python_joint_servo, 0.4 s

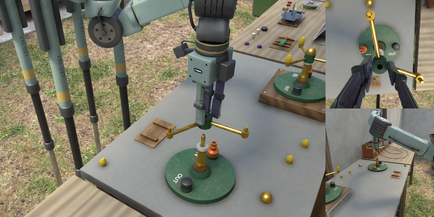R joints -34 114 80 94 -115 -97 -64, 704 -151 202, 0 0 -100, 1 -100 0, 30. Torso joints 617. Base. Camera 993 -635 612, -53 62 -58, 76 65 0
arm.servo_j([-0.591, 1.987, 1.398, 1.636, -2.000, -1.699, -1.117])
arm.gripper.move(0.030)
torso.move(0.617)
base.move(0.000, 0.000, 0.000)

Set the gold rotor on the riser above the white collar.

arm.servo_j([-0.598, 1.965, 1.411, 1.667, -1.980, -1.678, -1.130])
arm.gripper.move(0.000)
